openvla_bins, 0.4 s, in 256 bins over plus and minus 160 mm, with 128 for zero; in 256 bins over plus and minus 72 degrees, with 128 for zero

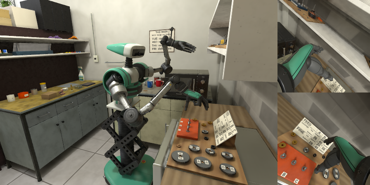R 350 98 922, 17 96 22, 94 -10 -32, 96, tips 15 -12 123, 23 105 124, 7 106 125, -10 40 66, -21 39 59. L 399 -349 1183, 46 60 -65, -86 13 -49, 96, tips 15 12 123, 21 -106 124, 4 -106 125, -13 -107 122, -28 -104 102. Base. Camera 1409, -3 -96 -28

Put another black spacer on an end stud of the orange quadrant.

133 131 135 132 122 138 255 128 128 128 128 128 128 128 128 128 128 128 128 128 128 128 128 128 128 128 128 128 255 128 128 128 128 128 128 128 128 128 128 128 128 128 128 128 128 128 128
